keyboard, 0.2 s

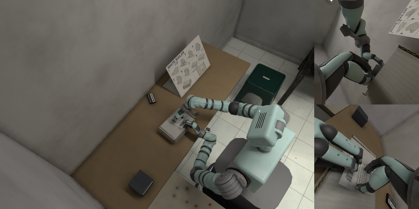R 65 1457 748, -5 99 9, -89 0 -45, 44, tips 13 11 104, 17 67 106, 4 68 105. L 110 1446 711, -81 39 44, 28 91 -29, 14, tips 13 -26 104, 18 -53 105, 4 -53 106. Base. Camera 1542, -5 86 52, 100 6 0

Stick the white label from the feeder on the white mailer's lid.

L> d5 s6 thumb 0 1 0
